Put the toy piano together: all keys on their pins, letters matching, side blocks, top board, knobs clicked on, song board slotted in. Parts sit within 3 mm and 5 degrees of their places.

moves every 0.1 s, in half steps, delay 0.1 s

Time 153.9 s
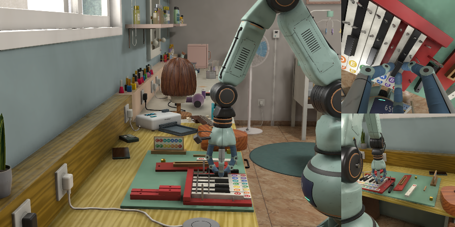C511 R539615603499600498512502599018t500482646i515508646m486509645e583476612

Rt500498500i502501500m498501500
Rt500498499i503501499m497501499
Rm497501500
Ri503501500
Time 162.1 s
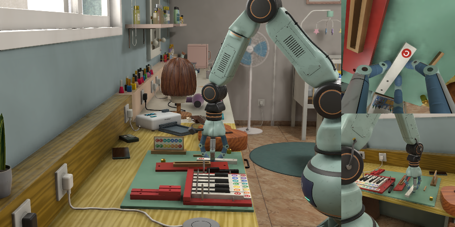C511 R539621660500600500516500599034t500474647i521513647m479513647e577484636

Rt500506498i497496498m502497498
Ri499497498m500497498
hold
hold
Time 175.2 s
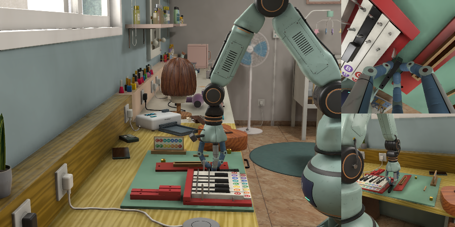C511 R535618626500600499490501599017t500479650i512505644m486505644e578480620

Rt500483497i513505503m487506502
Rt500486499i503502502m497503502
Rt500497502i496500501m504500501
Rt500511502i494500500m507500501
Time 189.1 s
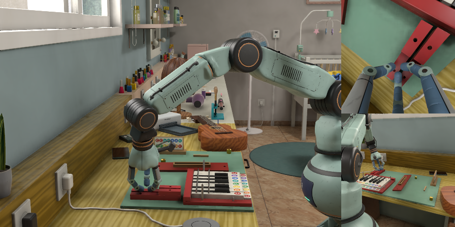C511 R480617578503594534491534406014t500485647i513507646m487507646e550520587

R502500526
R501500524i501500501
R502500517
R500500509
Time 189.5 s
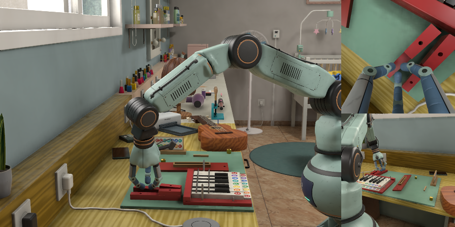C511 R480617583503594534491534406014t500485647i513507646m487507646e550517589

R500502504
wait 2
R502502504i501501501
R504502507
R505502513i502500501
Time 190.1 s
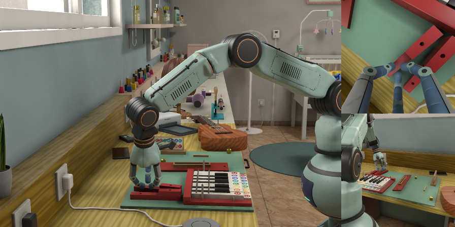C511 R480617584503594534491534406014t500485647i512508646m487507646e550517590

R506502520i503500501
R507502521
R507502521i504500501
R506502515i504500502
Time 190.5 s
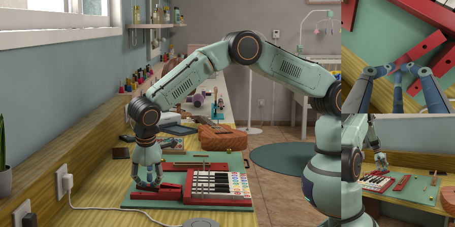C511 R481617587503594534491534406013t500485647i512507646m487507646e550515592

R503502510
Ri504501502
hold
hold
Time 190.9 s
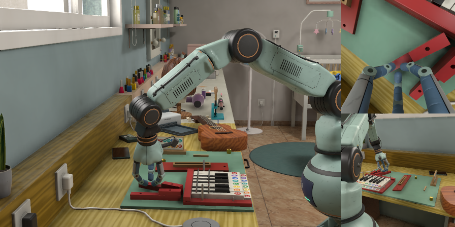C511 R482617589503594534491534406014t500485647i512507646m487507646e551513593

R500488500t500488500i516508501m489506500
R503472496t500485500i521511501m487508500
R511462483494500501500i514508499
R524464467485500501500i503503499
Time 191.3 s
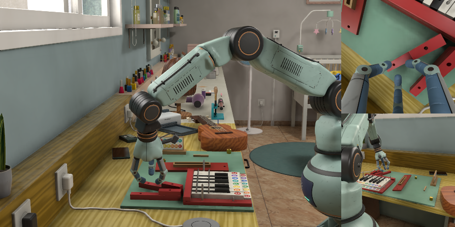C511 R483613589503594533491533406040t500473647i527515647m478513646e552512593

R537476449474500502500i498500499
R547490435468500503500i497499500
R548498432468500503500
R543500439470500502500
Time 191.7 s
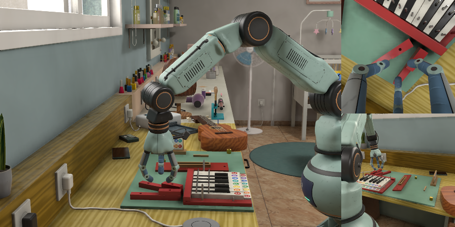C511 R491609576501599514491514401045t500470647i527516646m474515646e558502594

R531504459478500500500
R516508478487500500500
R506508490
hold
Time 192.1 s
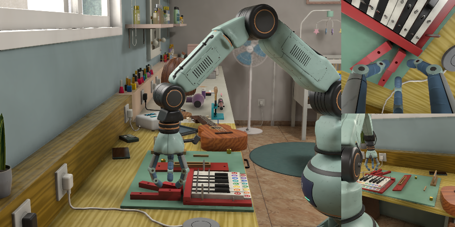C511 R497611568500600500491500400045t500470647i526515647m474515646e562496595

R500500500
hold
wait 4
R500508500
R500516500
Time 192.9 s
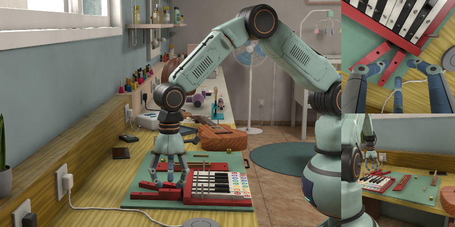C511 R497611568500600500491500400045t500470647i526515647m474515646e562496595

R500522500
R500526500
R500522500
R500518500
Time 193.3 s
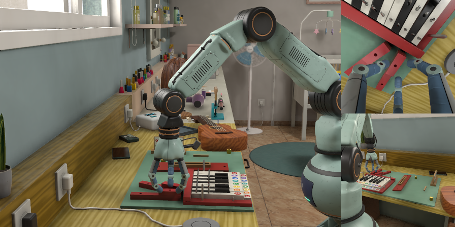C511 R497615568500600500491500400045t500470647i526515647m474515646e560499594

R500512500
R500508500
hold
hold
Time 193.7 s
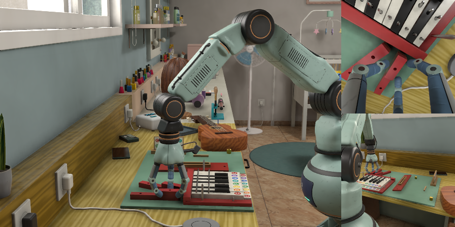C511 R497618568500600500491500400045t500470647i526515647m474515646e559500594

hold
Rt500509500i492495500m508495500
hold
hold
Rt500504500i496498500
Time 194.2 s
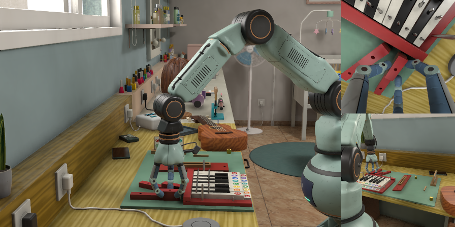C511 R497618568500600500491500400033t500476647i521512647m479512647e559500594

Rt500506499i495496499m503498500
Rt500508498i493495498m504497499
Rt500510497i493494498m505495499
Rt500511496i494493497m505494498
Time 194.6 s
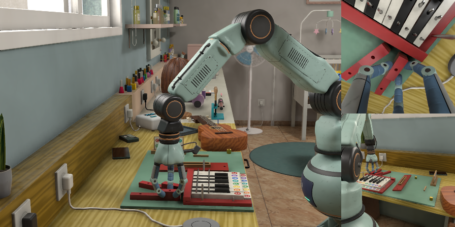C511 R497618568500600500491500400027t500478648i517512647m482512647e559500594

Rt500511495i496491496m504493497
Rt500511494i497490495m504492496
hold
hold
R501484502500502500500
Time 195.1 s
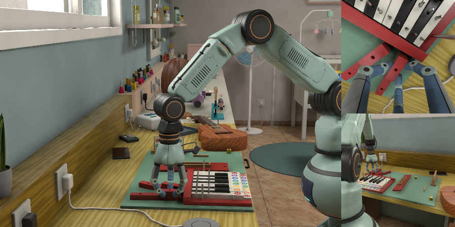C511 R497618568500600500491500400026t500478647i517510646m483511646e559500594

R503462505500508500500
R507434514500526500500
R515414524500544500500
R520422535500560500500
